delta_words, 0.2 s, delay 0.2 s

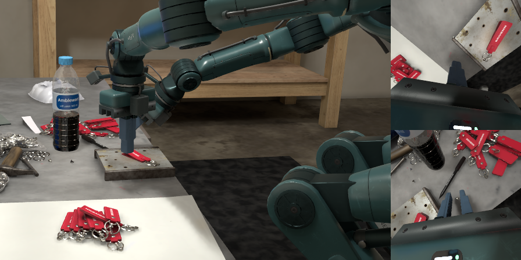R -144 442 1436, -66 74 11, 16 0 99, 20. L -117 399 1201, 1 100 0, 68 0 73, 0. Camera 484, 2 28 96, 100 -5 0

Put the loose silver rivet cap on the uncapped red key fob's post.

R left 3 down 10 near 1 L right 0 open 1
